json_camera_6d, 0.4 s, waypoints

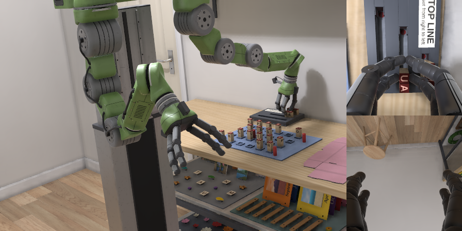R 71 100 1181, 52 79 -34, 77 -25 58, 126, tips 18 -74 147, 18 74 147, -18 74 147, -18 -74 147. L 521 -27 2259, -6 87 48, 75 -28 60, 0, tips 18 8 146, 18 -5 146, -18 -15 146, -18 16 146. Base. Camera 1518, -10 -95 -28
{"right": {"position": [0.071, 0.100, 1.181], "rotation": [-0.373, 0.564, 0.737, 0.770, -0.254, 0.585], "gripper": 0.126, "thumb": [0.018, -0.074, 0.147], "index": [0.018, 0.074, 0.147], "middle": [-0.018, 0.074, 0.147], "ring": [-0.018, -0.074, 0.147]}, "left": {"position": [0.521, -0.027, 2.259], "rotation": [-0.662, -0.395, 0.636, 0.747, -0.284, 0.601], "gripper": 0.000, "thumb": [0.018, 0.008, 0.146], "index": [0.018, -0.005, 0.146], "middle": [-0.018, -0.015, 0.146], "ring": [-0.018, 0.016, 0.146]}, "base": [0.000, 0.000, 0.000]}

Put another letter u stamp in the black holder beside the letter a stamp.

{"right": {"position": [0.071, 0.100, 1.182], "rotation": [-0.372, 0.563, 0.738, 0.770, -0.257, 0.584], "gripper": 0.126, "thumb": [0.018, -0.074, 0.147], "index": [0.018, 0.074, 0.147], "middle": [-0.018, 0.074, 0.147], "ring": [-0.018, -0.074, 0.147]}, "left": {"position": [0.519, -0.038, 2.254], "rotation": [-0.650, -0.400, 0.646, 0.758, -0.281, 0.588], "gripper": 0.029, "thumb": [0.018, 0.023, 0.147], "index": [0.018, -0.022, 0.147], "middle": [-0.018, -0.022, 0.146], "ring": [-0.018, 0.022, 0.146]}, "base": [0.000, 0.000, 0.000]}
